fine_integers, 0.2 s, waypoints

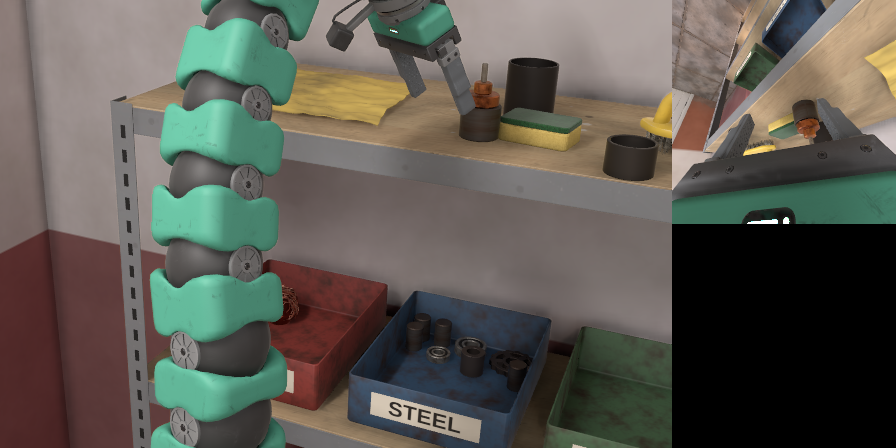R 475 82 1573, 46 -15 -88, 28 96 -2, 89. Camera -407 -547 1835, 69 62 -38, 68 -73 3
47537,8213,157266,3729,26162,-1201,8900

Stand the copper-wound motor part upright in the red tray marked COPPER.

49525,10086,158239,4124,25390,-1270,8900
